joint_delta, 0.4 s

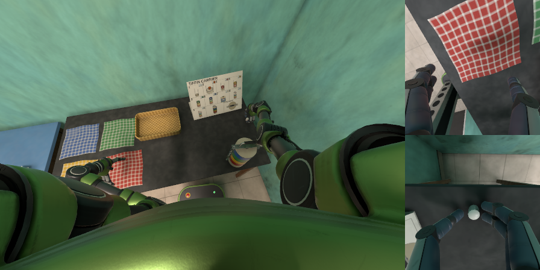R joints 24 36 30 38 -38 118, 647 -432 21, 0 0 -100, -98 -21 0, 32, tips 0 -25 145, 12 24 147, -12 24 147. L joints 62 -10 114 40 -95 105, 298 471 150, 0 0 -100, 94 -35 0, 126, tips 0 75 145, 12 -74 147, -12 -74 147. Torso joints 763. Base. Camera 95 -7 947, 43 -5 -90, -11 -99 0

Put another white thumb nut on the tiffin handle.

R500500499500501499488t500506500i500493500m500492500 B500500500
